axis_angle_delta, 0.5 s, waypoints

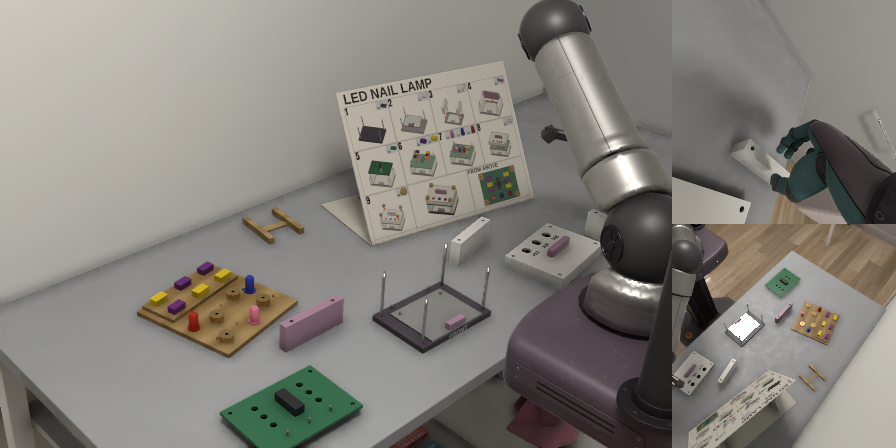R 360 -514 75, -26 0 -97, -1 -100 0, 30, tips 15 25 124, 24 70 125, 6 69 125, -10 40 66, -22 39 59. Base. Camera -356 961 891, 62 -61 -49, -69 -73 3

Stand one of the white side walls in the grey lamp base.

position: -0.2 -0.1 -3.0; thumb: 0.0 0.0 0.0; index: 0.0 -0.1 -0.1; middle: 0.0 0.0 0.0; ring: 0.0 0.0 0.0; little: 0.0 0.0 0.0
base: 0.0 0.0 0.0
